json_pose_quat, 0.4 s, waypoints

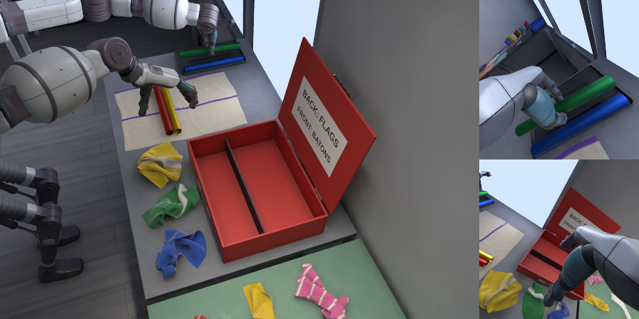R 666 -336 404, 0 0 -100, 100 0 0, 119, tips 21 -14 152, 30 130 154, 6 130 155. L 969 317 78, -1 -4 -100, -6 -100 4, 27, tips 21 -31 153, 30 -78 155, 6 -79 154. Base. Camera 584 -1239 1254, 20 59 -78, 95 -32 0
{"right": {"position": [0.666, -0.336, 0.404], "rotation": [0.000, -0.707, -0.707, 0.000], "gripper": 0.119, "thumb": [0.021, -0.014, 0.152], "index": [0.030, 0.130, 0.154], "middle": [0.006, 0.130, 0.155]}, "left": {"position": [0.969, 0.317, 0.078], "rotation": [0.022, 0.999, -0.032, -0.004], "gripper": 0.027, "thumb": [0.021, -0.031, 0.153], "index": [0.030, -0.078, 0.155], "middle": [0.006, -0.079, 0.154]}, "base": [0.000, 0.000, 0.000]}

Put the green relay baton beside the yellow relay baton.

{"right": {"position": [0.666, -0.335, 0.404]}, "left": {"position": [0.915, 0.234, 0.111], "rotation": [0.024, 0.959, -0.281, -0.011], "gripper": 0.013, "thumb": [0.022, -0.044, 0.151], "index": [0.029, -0.069, 0.152], "middle": [0.006, -0.076, 0.153]}}
